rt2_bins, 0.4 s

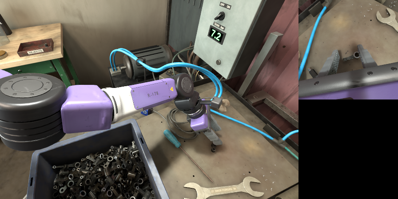R 635 -734 868, 10 -65 -75, -99 -15 0, 48. Camera 267 -625 1366, 64 28 -72, 39 -92 -1

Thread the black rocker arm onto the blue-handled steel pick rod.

0 112 148 133 92 122 125 41
